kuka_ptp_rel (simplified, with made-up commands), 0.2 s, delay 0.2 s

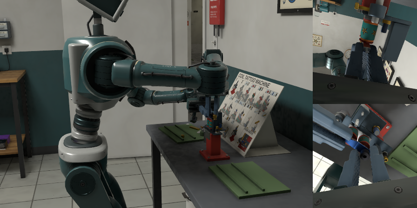R joints 85 26 -83 101 -93 97 -156, 434 -67 1019, -1 -1 -100, 77 -63 0, 18. L joints 35 34 -49 100 -65 47 -68, 433 -23 1006, 1 -99 -17, 100 1 0, 9. Torso joints 443. Base. Camera -25 -1442 1379, 17 96 -22, 98 -18 -3

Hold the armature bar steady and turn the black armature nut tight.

R: PTP_REL {A1 -0.41, A2 -0.09, A3 0.50, A4 -0.33, A5 0.03, A6 0.38, A7 20.82}
R: GRIP(0.1)
L: GRIP(6.2)
